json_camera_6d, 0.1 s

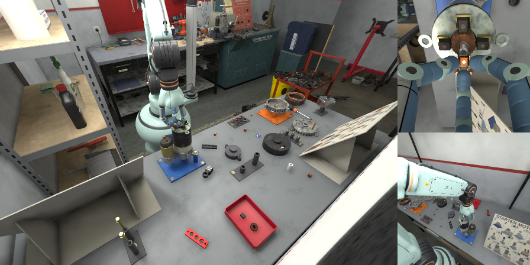R -94 -38 685, 1 76 65, 7 64 -76, 11, tips 0 -15 146, 14 8 146, -9 5 146. Base. Camera 658, -1 -76 -65
{"arm": {"position": [-0.094, -0.038, 0.685], "rotation": [0.997, -0.054, 0.046, 0.070, 0.643, -0.762], "gripper": 0.011, "thumb": [0.000, -0.015, 0.146], "index": [0.014, 0.008, 0.146], "middle": [-0.009, 0.005, 0.146]}, "base": [0.000, 0.000, 0.000]}

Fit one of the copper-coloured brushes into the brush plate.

{"arm": {"position": [-0.093, -0.051, 0.673], "rotation": [0.997, -0.054, 0.046, 0.070, 0.644, -0.762], "gripper": 0.017, "thumb": [0.000, -0.017, 0.146], "index": [0.015, 0.009, 0.146], "middle": [-0.015, 0.008, 0.146]}, "base": [0.000, 0.000, 0.000]}
